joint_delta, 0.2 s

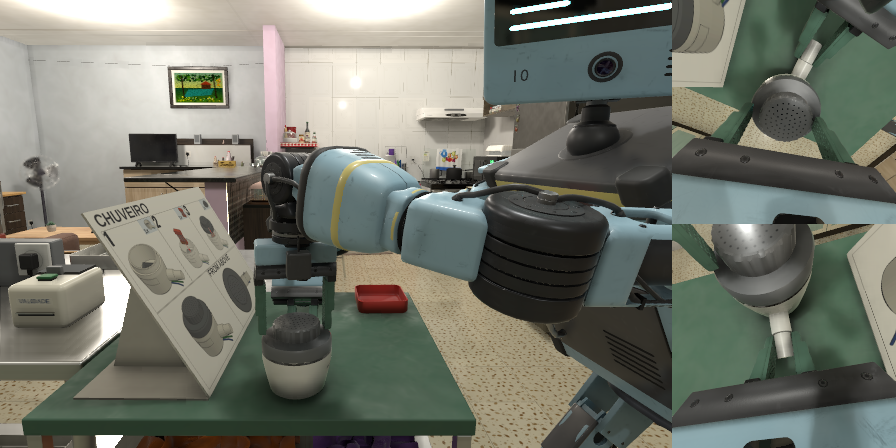R joints 101 37 -75 91 97 -61 -33, 575 -80 23, 11 62 -77, 99 -17 0, 22. L joints 119 3 -79 61 85 -100 -30, 593 5 101, 1 1 -100, -100 -5 -1, 83. Torso joints 391. Base. Camera 636 539 341, -19 -97 -18, -98 19 0

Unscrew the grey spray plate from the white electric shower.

R500500500500501500500478 L498500502502497498340500 B500500500
